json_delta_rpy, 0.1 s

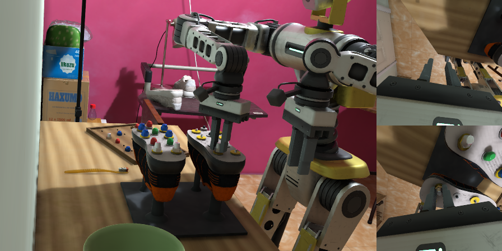R 364 100 991, 0 0 -100, 53 -85 0, 16. L 330 359 1047, 0 0 -100, -14 -99 0, 30. Base. Camera 892 1043 1350, -41 -87 -28, -91 39 12

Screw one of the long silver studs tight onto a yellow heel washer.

{"right": {"position": {"x": 0.0, "y": 0.1, "z": 0.0}, "rotation": {"roll": -0.5, "pitch": 0.1, "yaw": -12.6}, "grip": 0.00}}
